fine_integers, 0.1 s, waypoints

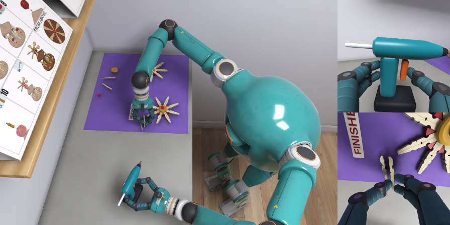R 461 -275 41, 9 21 -97, -94 35 -1, 2, tips 0 -11 145, 12 9 146, -12 7 146. L 630 28 115, 67 -74 -8, -74 -67 -1, 46, tips 0 32 145, 12 -31 147, -12 -32 147. Base. Camera 633 372 1067, -24 -52 -82, -90 43 -1
46060,-27544,4120,-16796,24166,1829,162,0,-1098,14499,1151,853,14637,-1152,695,14569,63013,2769,11523,18093,-8146,16758,4601,0,3191,14548,1152,-3086,14735,-1151,-3154,14714,0,0,0

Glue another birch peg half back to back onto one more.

46047,-27522,4179,-16833,24156,1808,0,0,-567,14266,1152,257,14383,-1151,251,14364,62992,2747,11563,18103,-8019,16789,2994,0,2635,14442,1151,-2647,14681,-1151,-2615,14577,0,25,-2
